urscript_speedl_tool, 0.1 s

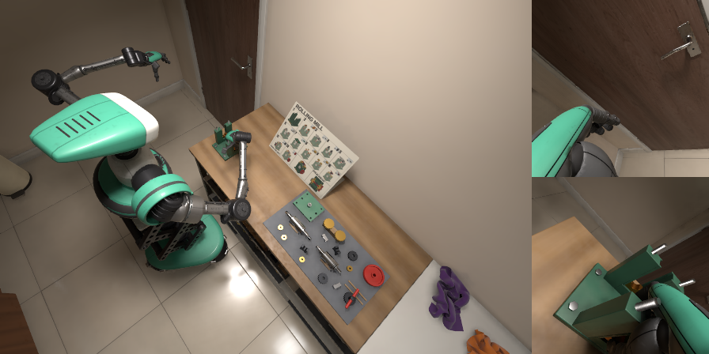R -85 1128 767, 15 99 7, -65 5 76, 11, tips 15 31 125, 24 57 125, 6 57 125, -12 99 122, -26 90 108. L -466 929 1086, 7 98 20, -34 21 -92, 96, tips 15 12 123, 21 -106 124, 4 -106 125, -13 -107 122, -28 -104 102. Base. Camera 1187, 7 88 46, 100 -7 0

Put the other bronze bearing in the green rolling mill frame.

speedl(in_tool([0.000, 0.000, 0.000, 0.00, 0.00, 0.00]), a=5) # right
rq_move(255) # right
set_thumb([0.000, 0.000, 0.000]) # right
set_index([0.000, 0.000, 0.000]) # right
set_middle([0.000, 0.000, 0.000]) # right
set_ring([0.000, 0.000, 0.000]) # right
set_little([0.000, 0.000, 0.000]) # right
speedl(in_tool([0.000, 0.000, 0.000, 0.00, 0.00, 0.00]), a=5) # left
rq_move(0) # left
set_thumb([0.000, 0.000, 0.000]) # left
set_index([0.000, 0.000, 0.000]) # left
set_middle([0.000, 0.000, 0.000]) # left
set_ring([0.000, 0.000, 0.000]) # left
set_little([0.000, 0.000, 0.000]) # left
set_base([0.000, 0.000, 0.00])
